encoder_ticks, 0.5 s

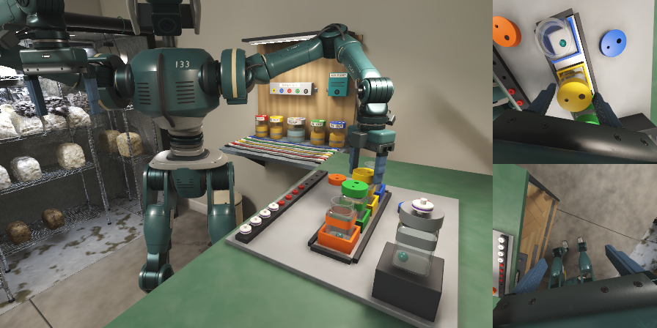R joints 114 37 -88 106 -67 100 -108, 398 -124 316, 0 0 -100, 0 -100 0, 110. L joints 18 112 -44 101 -72 63 111, 304 560 119, 1 -1 -100, 90 43 1, 70. Torso joints 441. Base. Camera 973 294 390, -94 -6 -34, -5 100 -3
3348,2464,1046,3250,1291,3187,816,110,2252,3318,1551,3201,1228,2760,3308,70,441,0,0,2048

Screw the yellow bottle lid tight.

3348,2464,1046,3250,1291,3187,816,110,2249,3315,1557,3202,1221,2767,3443,52,441,0,0,2048
